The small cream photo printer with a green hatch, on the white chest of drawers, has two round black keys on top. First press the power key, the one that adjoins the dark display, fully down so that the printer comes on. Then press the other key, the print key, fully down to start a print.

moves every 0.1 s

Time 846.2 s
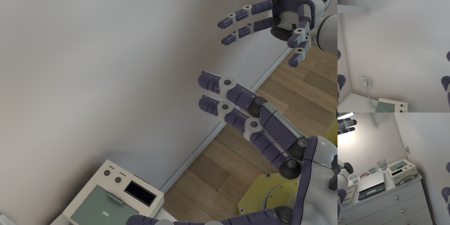C554 R561642418426511433439532573202t529383735i529616735m471616735r471384735e638727543 L504596303409508541541495591202t529617735i529383734m471383734r471617734e525676211

hold
Lt500488505i500507503m500507503r500493503
Lt500441516i500522509m500522509r500478509
Lt500391511i500572516m500572516r500428516
Lt500358483i500587512m500587512r500413512
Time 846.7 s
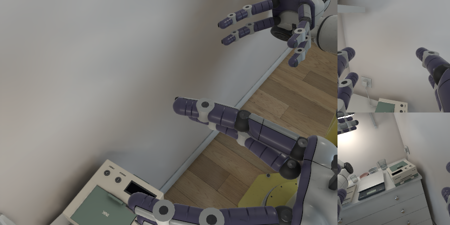C554 R561642418426511433439532573202t529383735i529616735m471616735r471384735e638727543 L504596303409509541540495591084t529534751i529425748m471425748r471575748e525676211

Lt500380462i500582503m500582503r500418503
Lt500432467i500543498m500543498r500457498
Lt500467478i500514499m500510499r500490499
Lt498474482i500526497m500499499r500501499
Lt492489491i500543482m500505488r500495488
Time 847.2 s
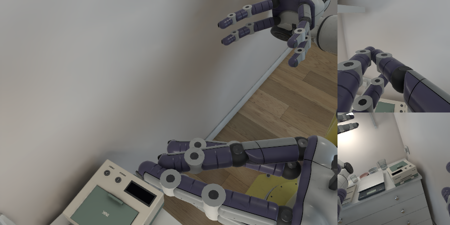C554 R561642418426511433439532573202t529383735i529616735m471616735r471384735e638727543 L504596303409508541541495591000t529468733i529451752m471482748r471518748e525676211

Lt480513500i500542458m500515459r500485459
Lt474532503i500530431m500502435r500498435
Lt480531503i500524434m500495442r500505442
Lt490521501i500504459m500492461r500508461
Lt496507498i500493486m500496489r500504489
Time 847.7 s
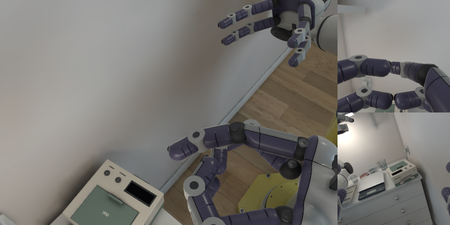C554 R561642418426511433439532573202t529383735i529616735m471616735r471384735e638727543 L504596302409509541541495591000t502501734i529481681m471484677r471516677e525676211

Li500497494m500496494r500504494
Lt499500500i500500494
L496506504499500498500t500498499i500501497
L490514509496501494500i500501498m500500499r500500499
L484524515494501490500t500499500i500501499
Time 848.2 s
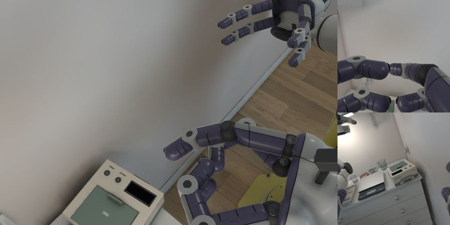C554 R561642418426511433439532573202t529383735i529616735m471616735r471384735e638727543 L501601305410515541541496591000t501501733i529480674m471482673r471518673e526676211

L481532518493500487500t499500502
L480537520493499486500
L479540521493499486500t500499501i500501499
L481543520493498485500
L484544519494498486500
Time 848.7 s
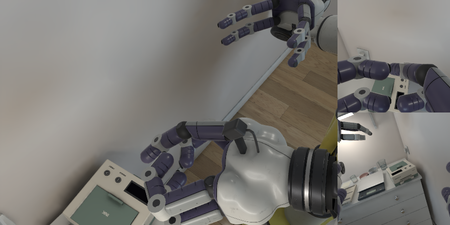C554 R561642418426511433439532573202t529383735i529616735m471616735r471384735e638727543 L491621315416541535537498593000t500500735i529481673m471482673r471518673e535667203

L487544517495497486500i500501500
L489547517496496486500
L493547516496496487500
L497547515496496488500
L497548514497497488500
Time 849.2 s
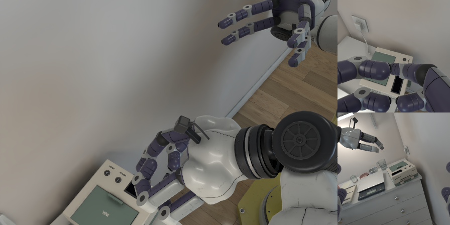C554 R561642418426511433439532573202t529383735i529616735m471616735r471384735e638727543 L486647323426563521527499596000t500500735i529482673m471482673r471518673e550643198

L500543513497498489500
L501536511498499490500
L502526509498500493500
L502516505499501495500
L501506503
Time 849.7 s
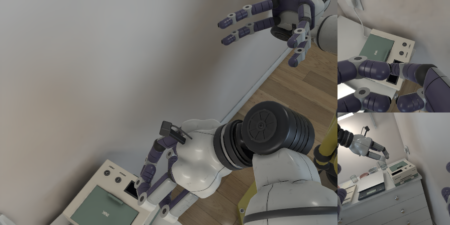C554 R561642418426511433439532573202t529383735i529616735m471616735r471384735e638727543 L487665328435575514523501597000t500500735i529482673m471482673r471518673e552631202

hold
L500500500
L500500500501500500500
L496504503
L489510507500499500500
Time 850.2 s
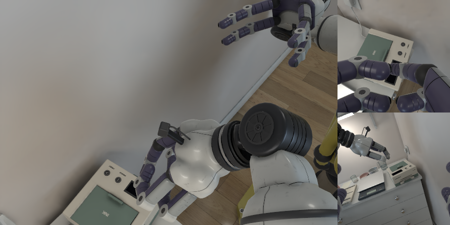C554 R561642418426511433439532573202t529383735i529616735m471616735r471384735e638727543 L486666329436575516523500597000t500500735i529482673m471482673r471518673e551632202

L481516511500498500500
L476520513500498501500
L474522514500498501500
L473524515501498501500
L476526515501499501500
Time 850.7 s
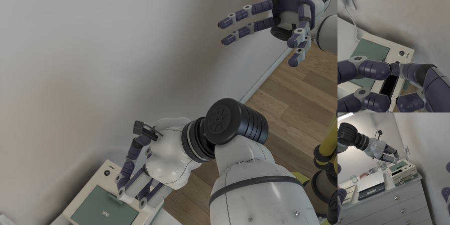C554 R561642418426511433439532573202t529383735i529616735m471616735r471384735e638727543 L473677336435575512518501598000t500500735i529482673m471482673r471518673e548621209

L478528513501499501500
L482529510501499502500e484503509
L488528507
L493525504502500501500
L497519502
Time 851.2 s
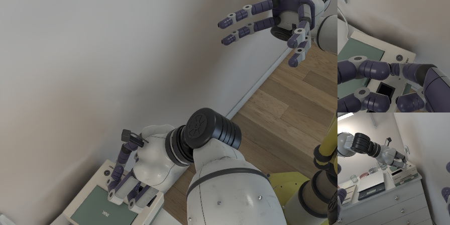C554 R561642418426511433439532573202t529383735i529616735m471616735r471384735e638727543 L465692340434575511516500599000t500500735i529482673m471482673r471518673e540619215

L499513501
L501511500
L500510501
L500509500
L500506500
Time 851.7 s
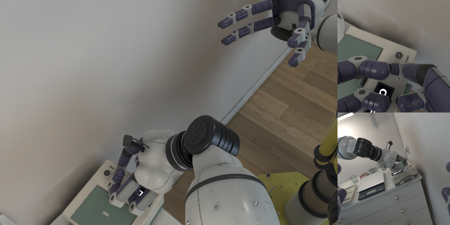C554 R561642418426511433439532573202t529383735i529616735m471616735r471384735e638727543 L465696341434574512517500599000t501499734i529482673m471482673r471518673e539622215

hold
L499501499
L499495499t499502501
L498490500
L497487502
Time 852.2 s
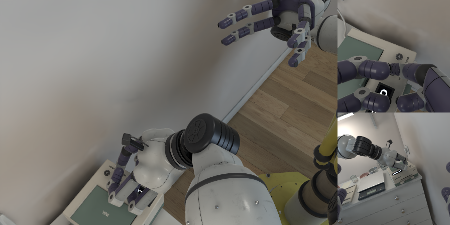C554 R561642418426511433439532573202t529383735i529616735m471616735r471384735e638727543 L465694340434574512517500599000t500500735i529482673m471482673r471518673e539622215

L493488505
L488492508
L486496509
L486499509
L488501507
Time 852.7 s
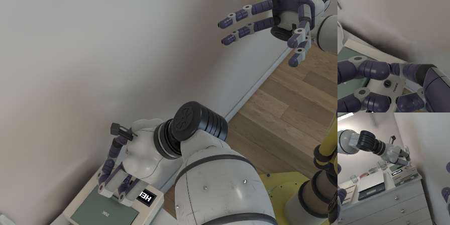C554 R561642418426511433439532573202t529383735i529616735m471616735r471384735e638727543 L459691345434575511516500599000t500501735i529482673m471482673r471518673e538614221

L491503505
L495503502
L499501501
hold
hold
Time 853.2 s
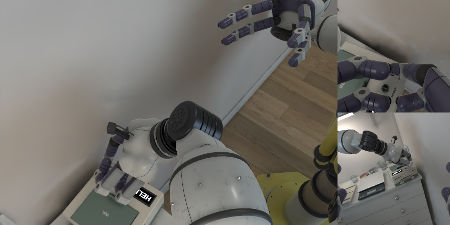C554 R561642418426511433439532573202t529383735i529616735m471616735r471384735e638727543 L457692346434574511517500599000t500501735i529482673m471482673r471518673e537613222

hold
hold
hold
hold
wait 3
L500501500
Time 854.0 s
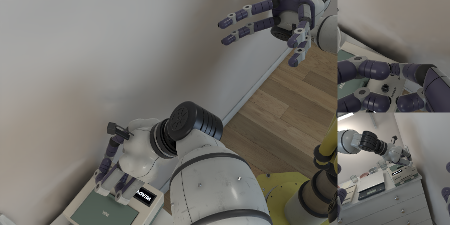C554 R561642418426511433439532573202t529383735i529616735m471616735r471384735e638727543 L457692346434574511517500599000t500501735i529482673m471482673r471518673e537614222

L500504500
L500508500
L500510500
L500509500
L500509500
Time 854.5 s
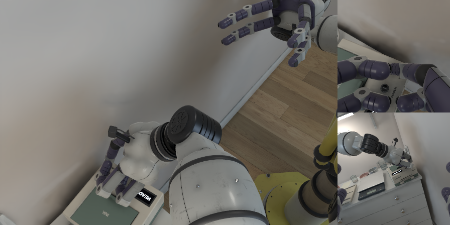C554 R561642418426511433439532573202t529383735i529616735m471616735r471384735e638727543 L457696346434574511517500599000t500500735i529482673m471482673r471518673e536615222

L500508499
L500506499
L500504499
L500497499t499500500
L500489499
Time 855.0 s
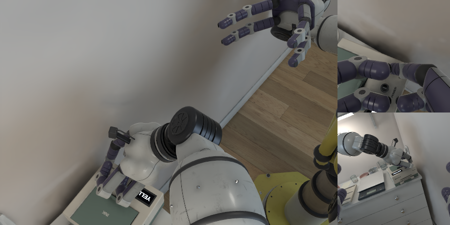C554 R561642418426511433439532573202t529383735i529616735m471616735r471384735e638727543 L457696346434574512517500599000t500500735i529482673m471482673r471518673e536615222

L503478499500501501500t499500499
L508469499500501502500
L515462497500502503500
L520457495500502504500t501500500
L526456493500502504500
